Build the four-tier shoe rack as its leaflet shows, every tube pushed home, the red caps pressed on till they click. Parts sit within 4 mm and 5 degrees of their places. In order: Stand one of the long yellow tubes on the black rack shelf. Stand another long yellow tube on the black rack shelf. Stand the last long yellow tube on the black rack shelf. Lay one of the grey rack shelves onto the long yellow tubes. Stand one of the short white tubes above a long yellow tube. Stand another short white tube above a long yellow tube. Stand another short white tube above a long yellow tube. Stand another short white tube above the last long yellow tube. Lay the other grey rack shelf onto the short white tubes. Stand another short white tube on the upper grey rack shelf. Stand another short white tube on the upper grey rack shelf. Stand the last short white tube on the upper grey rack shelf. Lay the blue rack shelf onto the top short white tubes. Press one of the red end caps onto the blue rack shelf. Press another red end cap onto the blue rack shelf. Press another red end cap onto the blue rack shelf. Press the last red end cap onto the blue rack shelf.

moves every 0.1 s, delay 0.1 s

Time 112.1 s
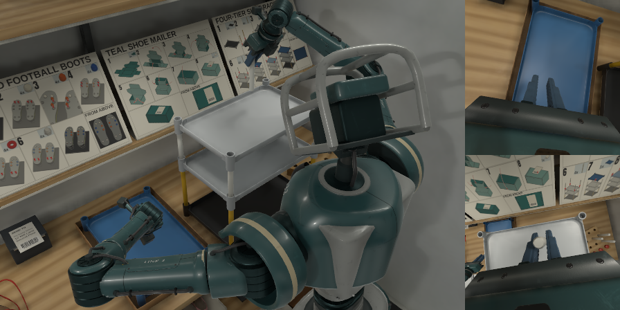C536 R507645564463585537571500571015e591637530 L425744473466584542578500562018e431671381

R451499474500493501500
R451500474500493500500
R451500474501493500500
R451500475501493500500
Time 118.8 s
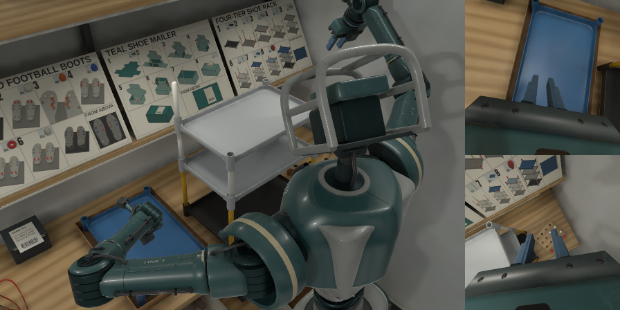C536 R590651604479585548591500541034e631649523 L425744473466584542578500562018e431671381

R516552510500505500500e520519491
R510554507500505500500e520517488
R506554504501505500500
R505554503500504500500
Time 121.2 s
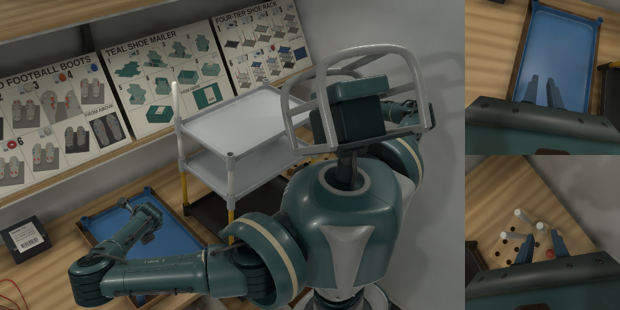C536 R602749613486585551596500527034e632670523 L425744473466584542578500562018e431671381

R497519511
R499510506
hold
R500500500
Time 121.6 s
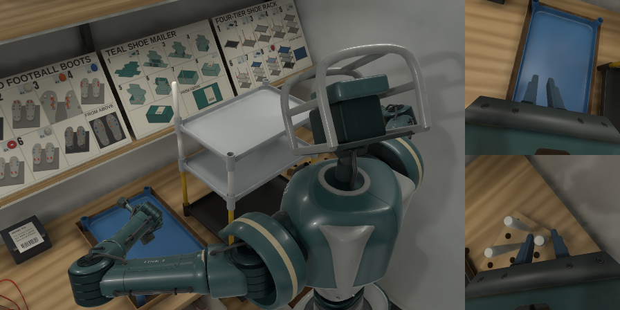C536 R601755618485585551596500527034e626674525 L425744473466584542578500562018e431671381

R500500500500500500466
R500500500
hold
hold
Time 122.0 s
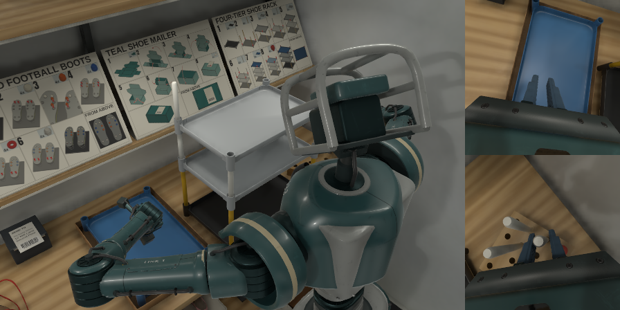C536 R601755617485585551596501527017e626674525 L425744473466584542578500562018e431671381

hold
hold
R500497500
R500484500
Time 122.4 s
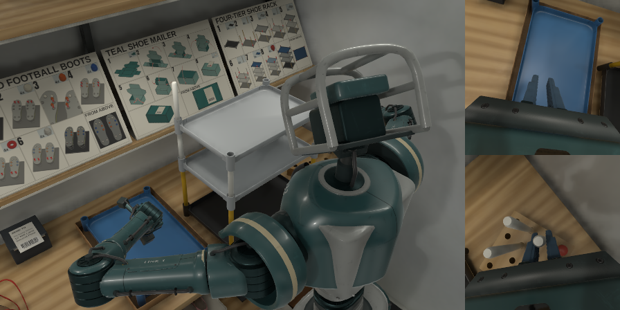C536 R601755617485585551596500527015e626674525 L425744473466584542578500562018e431671381

R500470500
R500457500
R500450500
R500447500
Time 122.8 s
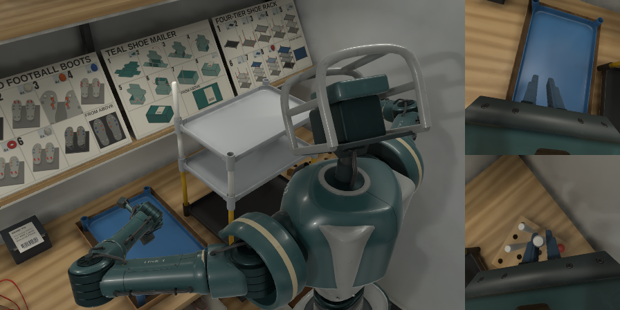C536 R601738617485585551596500527015e633667523 L425744473466584542578500562018e431671381

R500447501
R500447500
R500447500
R499447502
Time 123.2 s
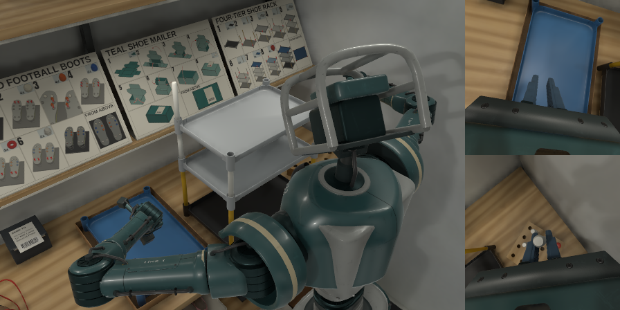C536 R601715618485585551596500527015e637662520 L425744473466584542578500562018e431671381

R497448504e495487503 Le500500501
R494449506
R493447508
R493449507
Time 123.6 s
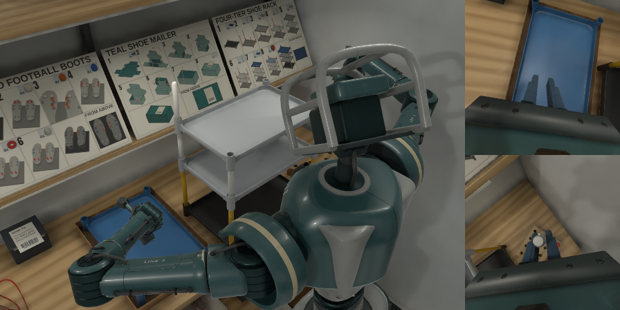C536 R599692620486585551596500527015e633657522 L425744473466584542578500562018e431671381

R494448506
R496447504500499500500
R497448502
R495449501500499500500
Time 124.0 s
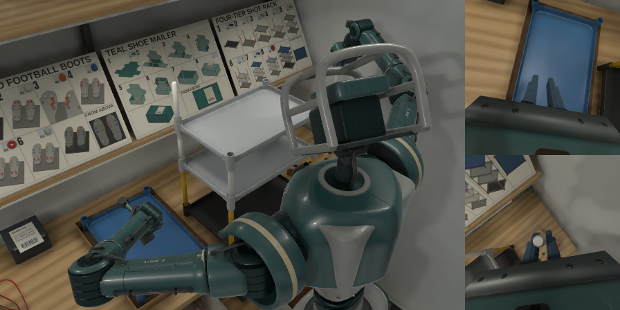C536 R597669622485585551596500528015e624649526 L425744473466584542578500562018e431671381

R491449499500499500500
R479455494500498500500e475472503
R467463490500498500500e479476500
R458474488500498500500
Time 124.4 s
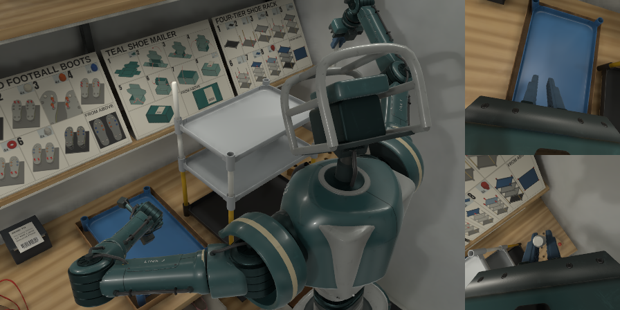C536 R589649620483585550595500531015e614638527 L425744473466584542578500562018e431671381

R452484487500497500500
R449493486500497500500
R449497485500497500500
R449499484500497500500
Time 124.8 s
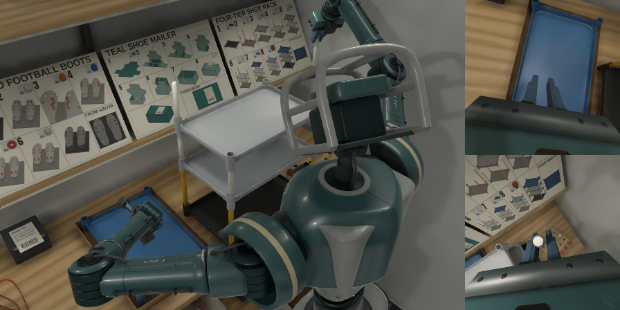C536 R568645613482585550594500535015e607636528 L425744473466584542578500562018e431671381

R448499484500497500500
R448500485500497500500
R448500485500497500500e476494500
R449500485500497501500e475493499
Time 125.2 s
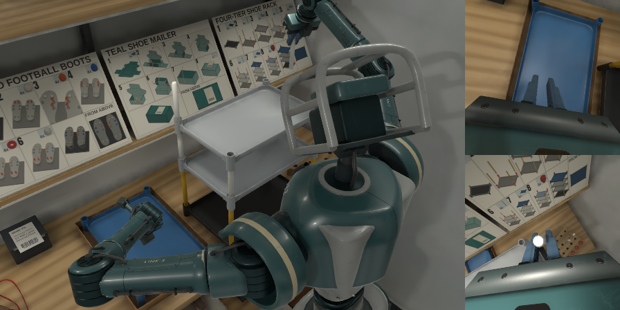C536 R545645607480585549592500539015e598635529 L425744473466584542578500562018e431671381

R452501485e474495499
R463508489500498500500
R476513493
R489510497
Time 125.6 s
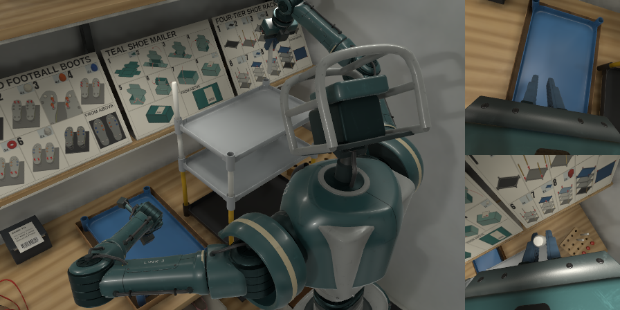C536 R529648601478585548591500541015e590635529 L424744473466584542578500562018e431671381

hold
R500500499
hold
hold
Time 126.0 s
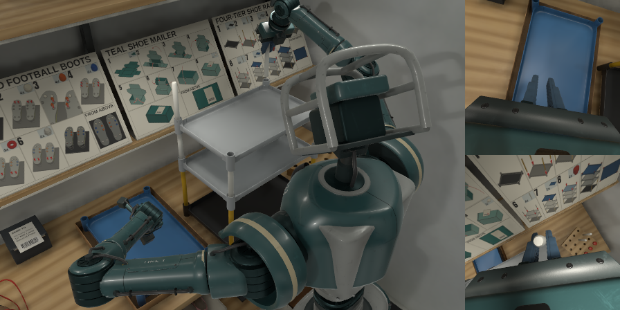C536 R528649601478585548591500541015e590635529 L425744473466584542578500562018e431671381

R501508501
R501516502
R501519502
R500516500
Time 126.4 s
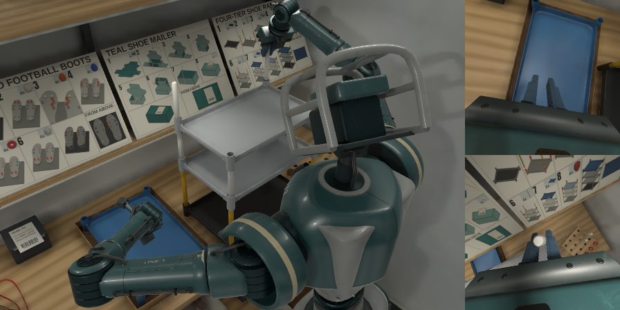C536 R528654602478585548591500541015e592638530 L425744473466584542578500562018e431671381

R500510499
R500503500
hold
hold
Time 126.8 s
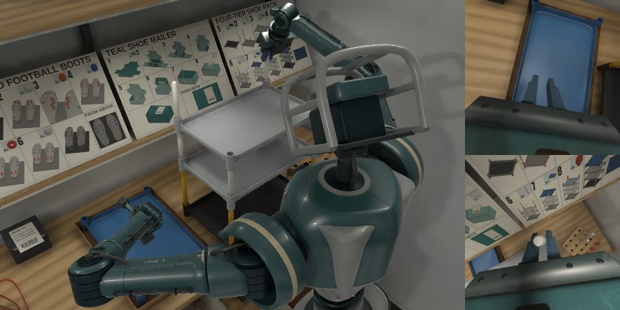C536 R528657602478585548591500541015e593640531 L425744473466584542578500562018e431671381

hold
R500503500
R500506500
R500508500
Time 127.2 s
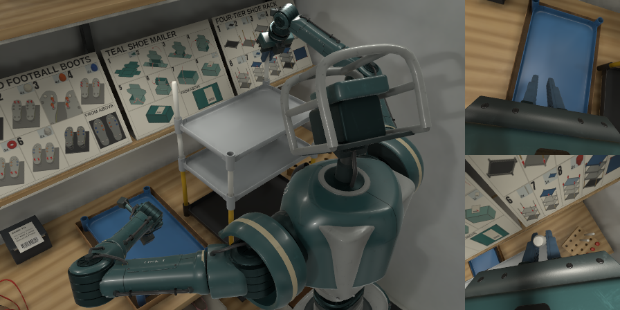C536 R528658602478585548591500541015e594640531 L425744473466584542578500562018e431671381

R500507500
R500504500
R501503501499500500519
hold
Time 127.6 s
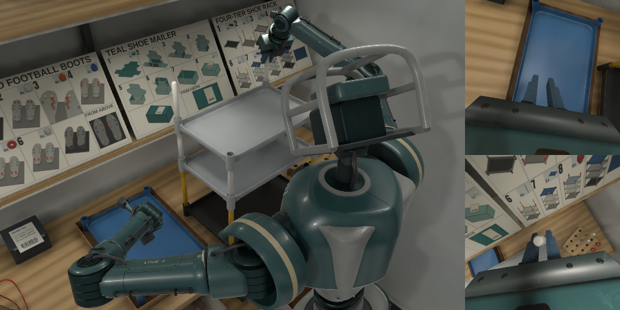C536 R528659601478585548591501541015e594641531 L425744473466584543578500562018e431671381

R500502501
hold
hold
hold
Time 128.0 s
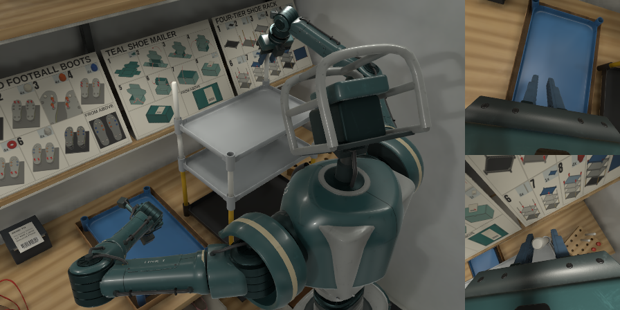C536 R528659601478585548591501541034e594641531 L425744473466584542578500562018e431671381

R501498499
R504486493
R507471486
R511459480e509481494
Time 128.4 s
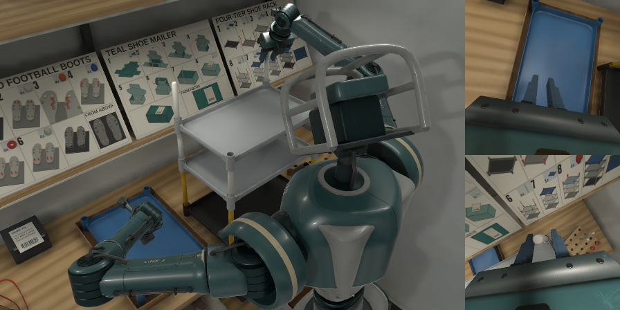C536 R530653599478585548591501541034e596639530 L425744473466584542578500562018e431671381

R517457479
R533470487500499499500
R548486498499498499500
R556496505499498500500
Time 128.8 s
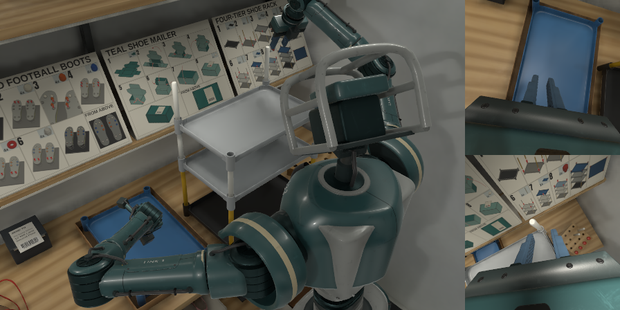C536 R543640593478585548590500543034e605634528 L424744473466584542578500562018e431671381

R557500506499498500500
R555504506499497499500
R554508506499497499500
R551517507499498499500e533514491
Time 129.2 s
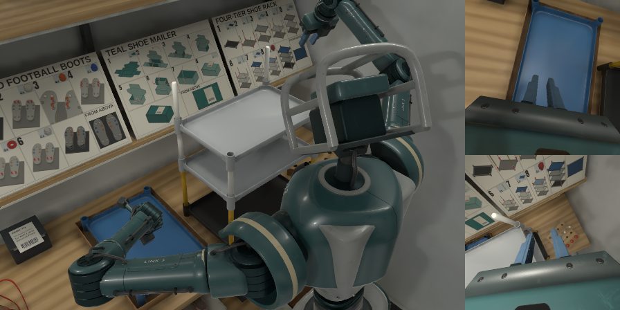C536 R567641596476586546589500546034e620640526 L425744473466584542578500562018e431671381

R547527507499498500500e532517491
R537538507e530522490
R528547506499499500500e528523489
R518552505
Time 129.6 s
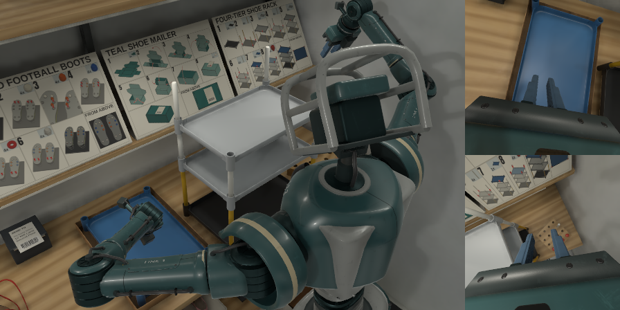C536 R584657599475586544588501548034e633649521 L425744473466584542578500562018e431671381

R511555504
R507556504500500499500
R506555504
R505555503
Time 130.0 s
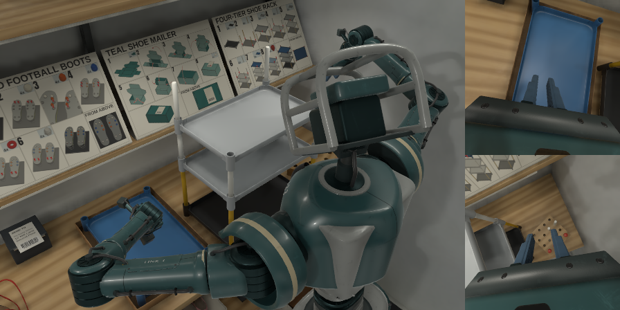C536 R587681600476587544587500549034e641656517 L425744473466584542578500562018e431671381

R505556502500499500500
R504556500
R504555499
R504555498
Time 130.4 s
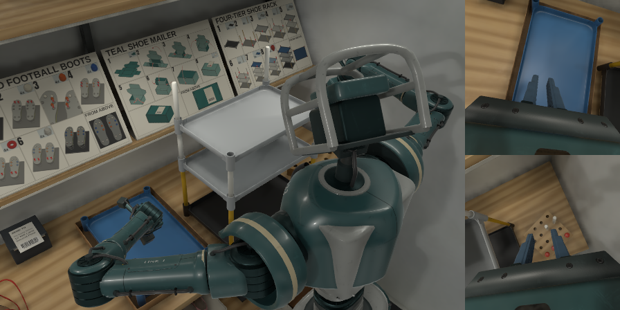C536 R589706601475587543587500549034e645660514 L425744473466584542578500562018e431671381

R504555497
R502556499
R500554503
R496544507e486504512
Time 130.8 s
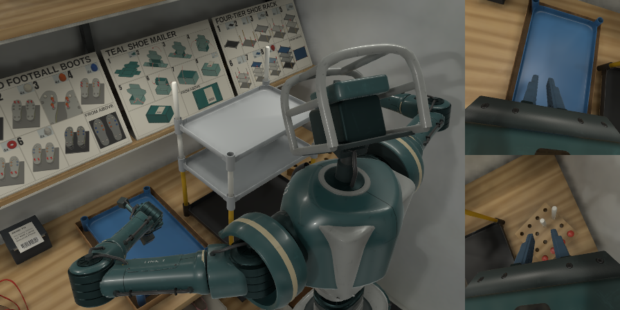C536 R590729600475587543587501549034e643663516 L425744473466584542578500562018e431671381

R495533510e483503514
R496517507
R499505502
hold
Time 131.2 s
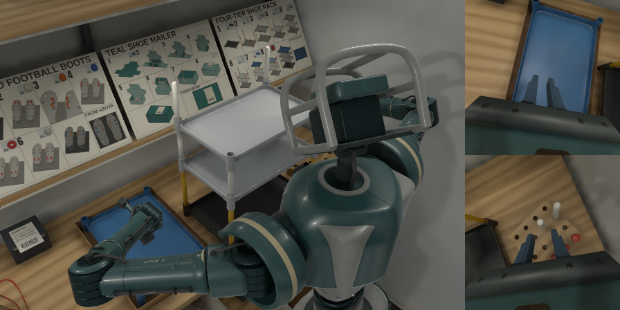C536 R588739603475587543587501549034e638664519 L425744473466584542578500562018e431671381

hold
R499500500
R497500500 L498500500 B499499500
R495500500 L496500499 B498497500
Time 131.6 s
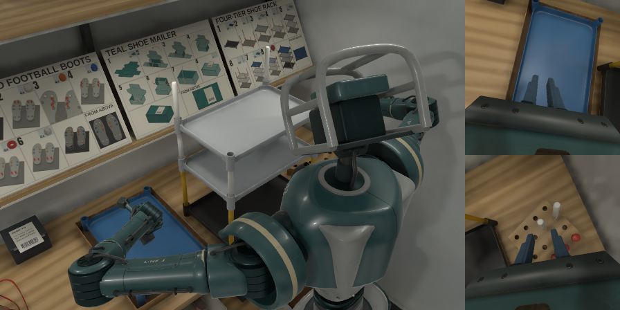C536 R588738603475587543587501549034e638664519 L424744473466584542578500562018e431671381

R494500499 L494500499 B496495500
R491500499 L491500499 B495493499
R489500499 L489499498 B494492499
R486500499 L487499497500499500500 B494490499
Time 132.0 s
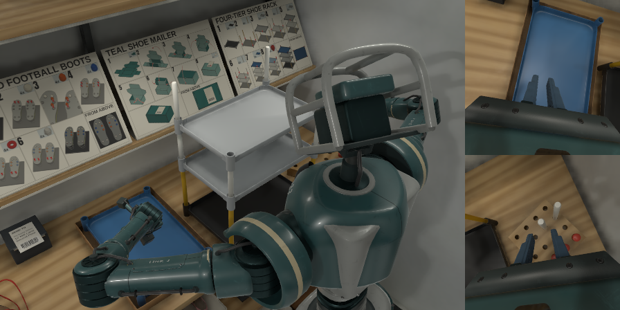C536 R588738603475587543587501549034e640664521 L424744473466584543578500562018e434671381

R484500499 L486500497 B493489499
R484500499 L485500497 B492488498
R484500498500499500500 L485500497 B491488498
R483500498 L484500496 B491487499
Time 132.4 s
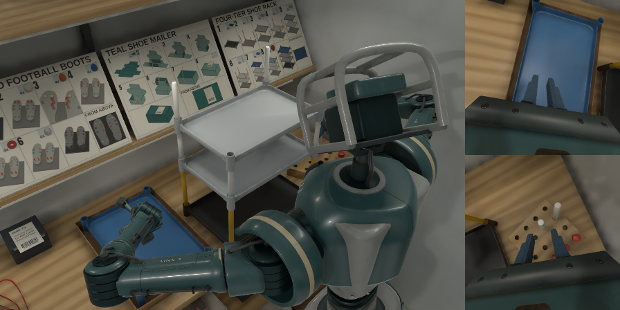C536 R588738603475587543587501549034e644664523 L424744473466584542578500563018e440670381

R483500498 L484500497 B491487499
R483500498 L484500497 B492488499
R484500498 L486499497e500497498 B492489499
R485500499 L486499497e500497499 B493490499
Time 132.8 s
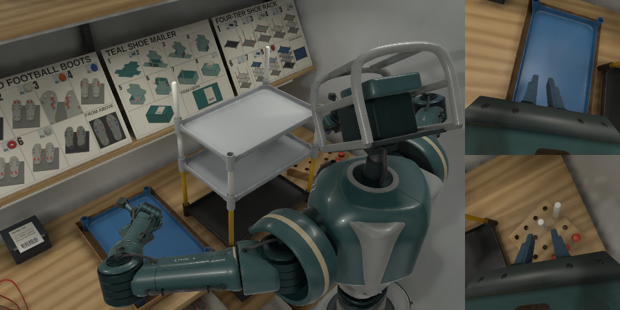C536 R588738603475587543587501549034e647664526 L424744473466584542578500562018e446670381

R488500499 L488500497e500498499 B494491499
R491501499 L491501498500499500500e500499499 B495492499
R492500499 L493501499e500499499 B496494499
R495500499 L495500499e500500499 B497496499
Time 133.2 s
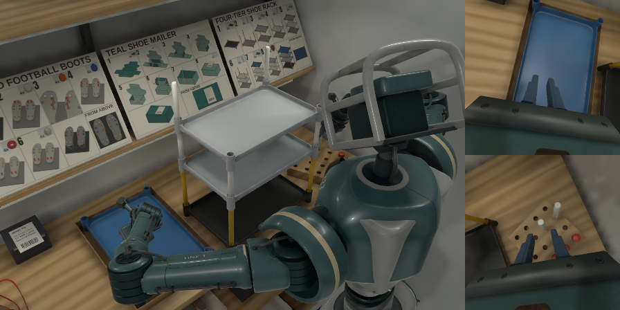C536 R588739603475587543587501549034e649664527 L424744473466584542578500563018e450669381

Le500500499
hold
R499500500
hold
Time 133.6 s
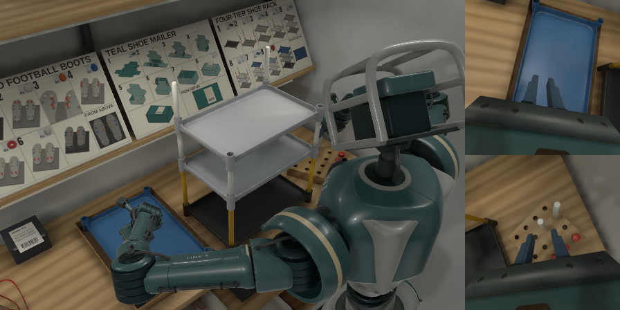C536 R588739603475587543587500549034e649664527 L424744473466584542578500563018e451669381

hold
R497512506
R494525513 L500500500
R492531516
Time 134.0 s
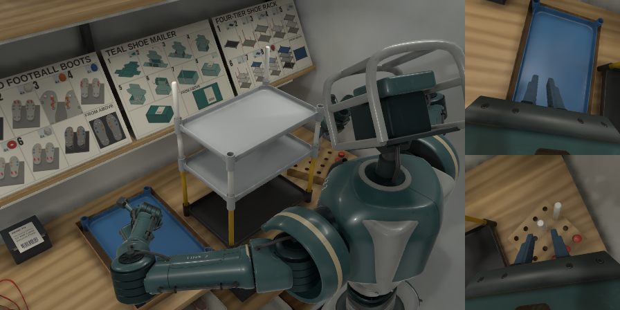C536 R587744605475587543587501549034e645666529 L424744473466584542578500563018e451669381

R492530516
R493525513501500500500
R495519510
R497511505
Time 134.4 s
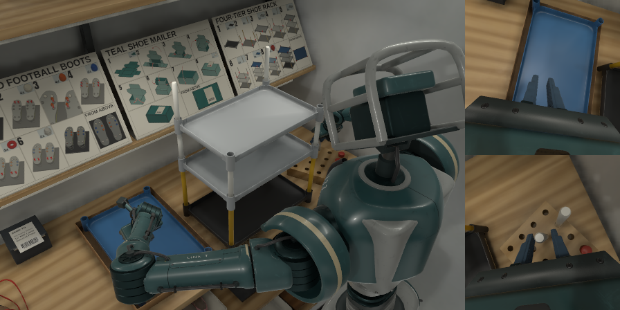C536 R584755611475587543587500549034e635673532 L424744473466584542578500563018e451669381

hold
hold
R500499500500500500466
R500500501
hold
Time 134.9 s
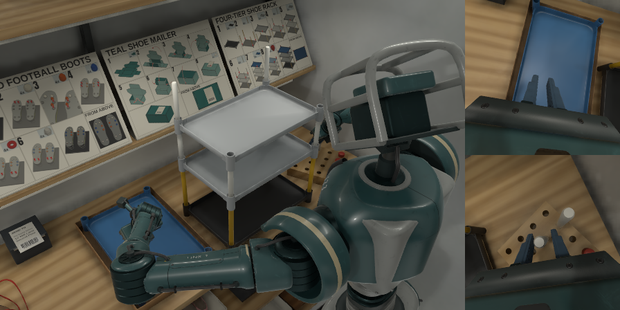C536 R584756612475587544587500549030e634674532 L424744473466584542578500563018e451669381

hold
hold
hold
hold
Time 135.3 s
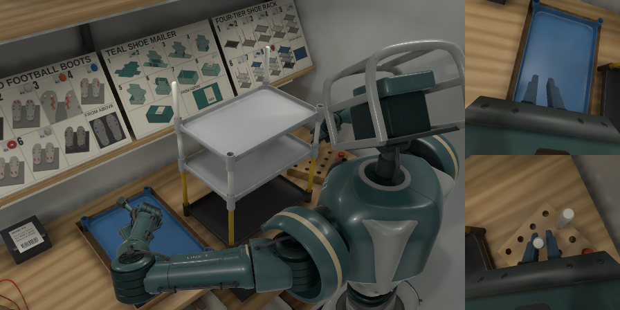C536 R584756612475587544587500549015e634674532 L424744473466584542578500563018e451669381

hold
R500484500
R500467500
R501454500e515478499
R500449500e514476498
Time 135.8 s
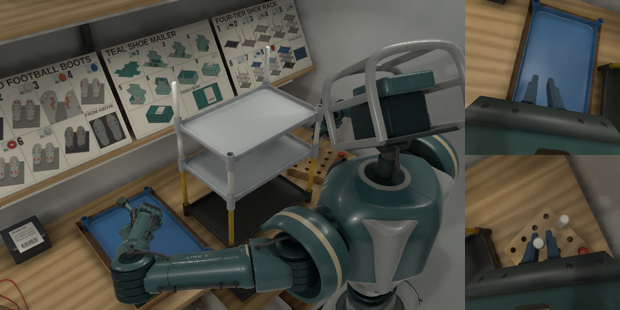C536 R584744612475586544587500549015e638668531 L424744473466584542578500563018e451669381

R500446500
R500446500
R500445500
R499445500
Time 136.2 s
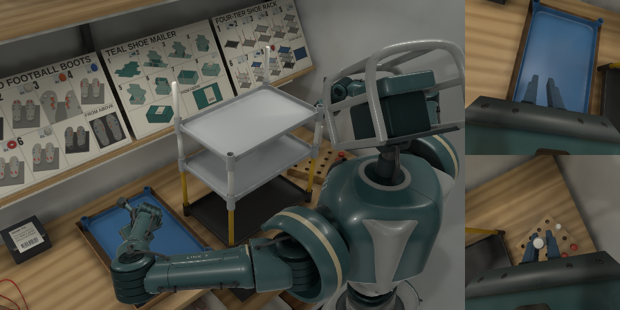C536 R584720612475586544587500549015e644660530 L424744473466584542578500563018e451669381

R500447500
R500446500e501483499
R500446500e498483500
R499446500e495482500
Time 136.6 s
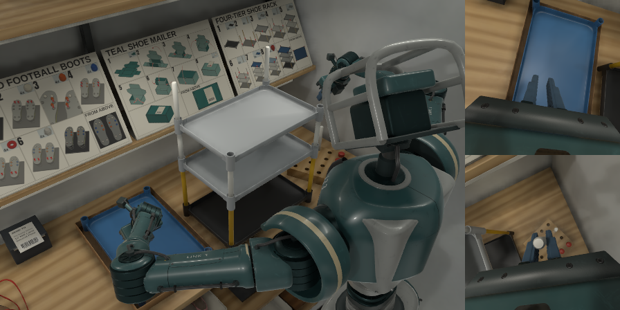C536 R584696612475586544587500549015e644653529 L424744473466584542578500563018e451669382

R499447500
R499445500
R499446499
R498447497
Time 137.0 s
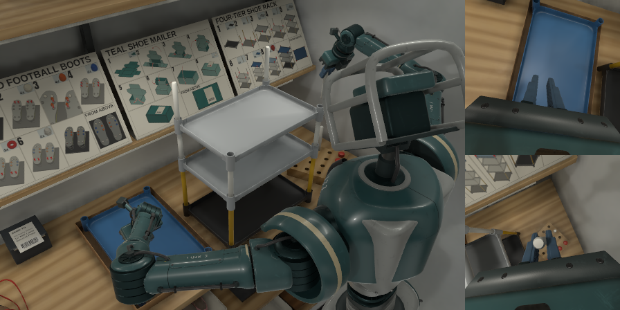C536 R584673612476587544587500549015e640646530 L424744473466584542578500563018e451669381

R493448491
R488451485500500500500e488477498
R481457476500496500500e492479496
R476467468499493500500
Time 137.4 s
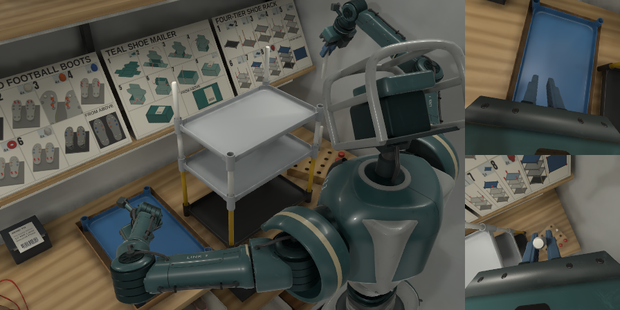C536 R579652605475586543586500551015e636637529 L424744473466584542578500563018e451669381

R471478461499491500500
R468487457500490500500
R468494456500490500500
R467498456500491501500e502497499
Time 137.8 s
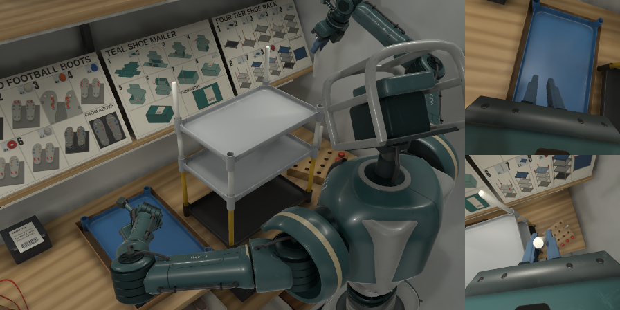C536 R566645587469586540578499562015e636635528 L424744473466584542578500563018e451669381

R467500455499491501500e499495499
R467501455499491500500e495495500
R467500455500491500500e491495501
R467500456500492500500e490494500
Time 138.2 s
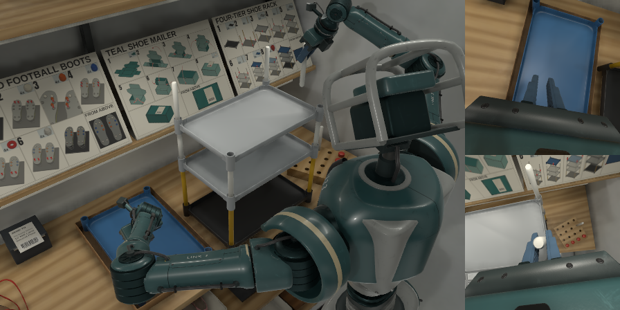C536 R552645568464586535570499572015e634633528 L424744473466584542578500563018e451669381

R467500455499492500500
R466500455499491500500
R466500455500491500500
R467500455500491501500e480490499
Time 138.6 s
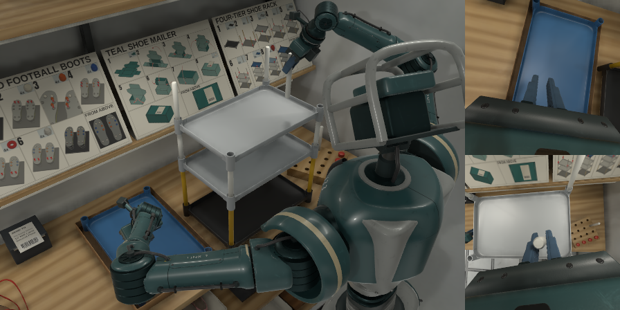C536 R537645548461587530560499580015e627630528 L424744473466584542578500563018e451669381

R467500455500491501500e479489498
R468499455500491500500e475489497
R468500455499491500500e472489496
R467500455499492500500e471489495
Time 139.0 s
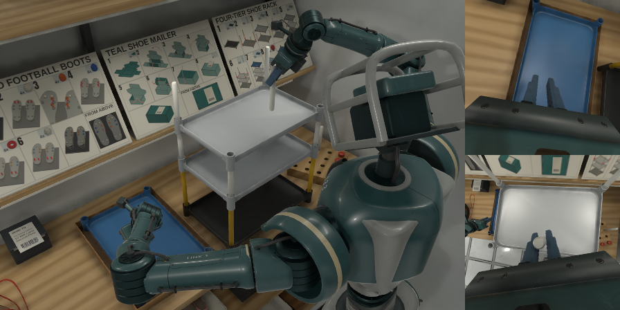C536 R523645529457587525549500587015e616625527 L424744473466584542578500563018e451669381

R467500455500492500500e469489494
R468500455500491500500e468490492
R467499454500491501500e467491490
R467499455500491501500e466492487
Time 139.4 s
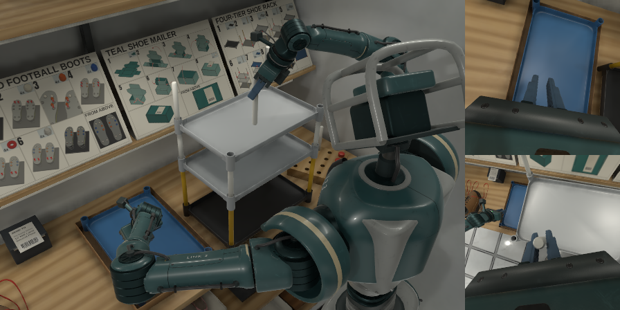C536 R509645509454587519538500593015e602620523 L424744473466584542578500563018e451669381

R468500455500491500500e465492485
R470501458500492500500e467494485
R477507467500494501500e475498489
R485514478500496501500e484502495
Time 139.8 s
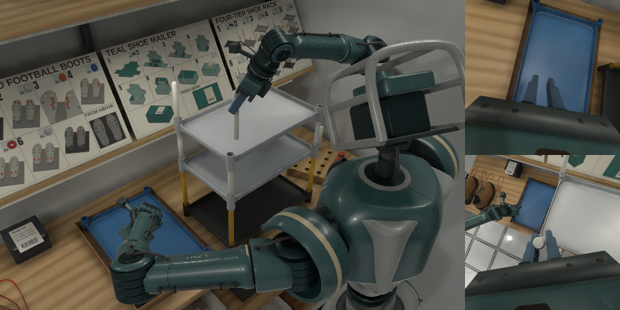C536 R497646491452587514527499596015e588618517 L424744473466584542578500563018e451669381

R493511490
R498503498499499500500
R500500500
hold
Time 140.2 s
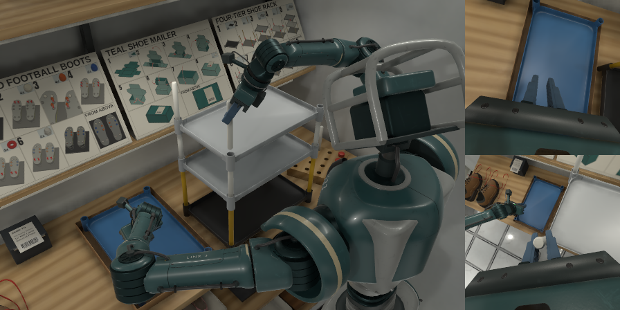C536 R495649489451587512525500597015e586618517 L424744473466584542578500563018e451669381

R500501500
R502505499
R503510497
R502512498
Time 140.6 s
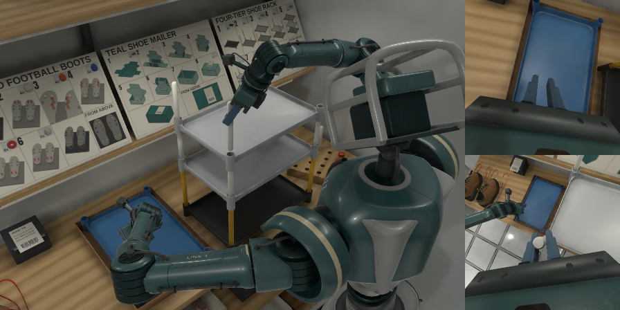C536 R496651488451587512525500597015e586619518 L424744473466584542578500563018e451669381

R501513499
R500512501
R500511500
R500507500
